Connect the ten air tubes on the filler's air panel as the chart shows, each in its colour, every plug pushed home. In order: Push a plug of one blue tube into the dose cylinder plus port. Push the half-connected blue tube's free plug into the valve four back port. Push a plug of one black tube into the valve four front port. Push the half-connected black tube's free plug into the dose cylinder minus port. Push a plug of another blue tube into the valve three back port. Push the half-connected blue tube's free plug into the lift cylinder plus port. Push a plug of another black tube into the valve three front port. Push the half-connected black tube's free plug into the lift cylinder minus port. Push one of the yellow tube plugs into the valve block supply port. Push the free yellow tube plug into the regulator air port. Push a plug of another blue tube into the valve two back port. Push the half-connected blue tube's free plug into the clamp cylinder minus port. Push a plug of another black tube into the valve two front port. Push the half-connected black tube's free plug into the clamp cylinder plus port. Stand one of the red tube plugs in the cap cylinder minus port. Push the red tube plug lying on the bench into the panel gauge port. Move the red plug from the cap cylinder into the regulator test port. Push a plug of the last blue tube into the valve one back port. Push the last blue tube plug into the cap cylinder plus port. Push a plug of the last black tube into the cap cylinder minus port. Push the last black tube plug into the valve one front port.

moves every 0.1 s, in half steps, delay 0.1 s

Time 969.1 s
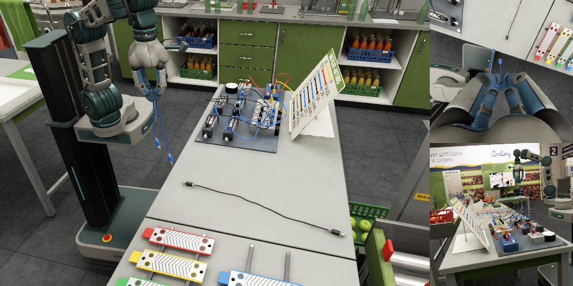C536 R462599442500600500434500425000t500491660i510500660m500510661r490500660e408561482

B542500500
B533500500
B522500500
B511500500
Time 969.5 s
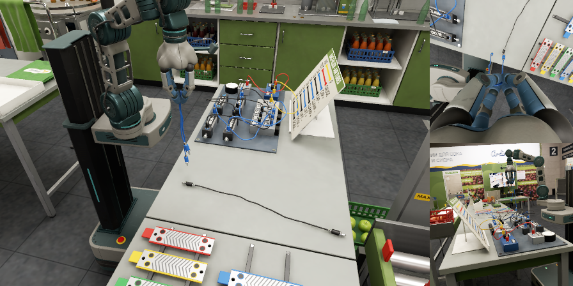C536 R477599439500600500434500425000t500491660i510500660m500510661r490500660e423561479

hold
hold
hold
hold
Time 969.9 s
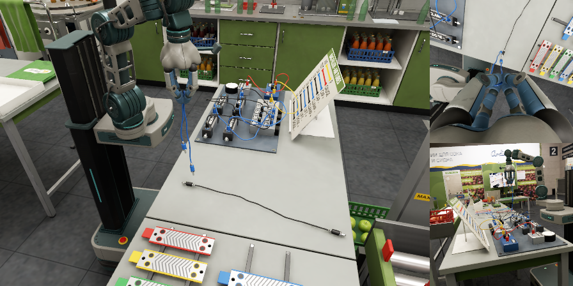C536 R478599439500600500434500425000t500491660i510500660m500510661r490500660e424561479

hold
hold
E513493
E532482
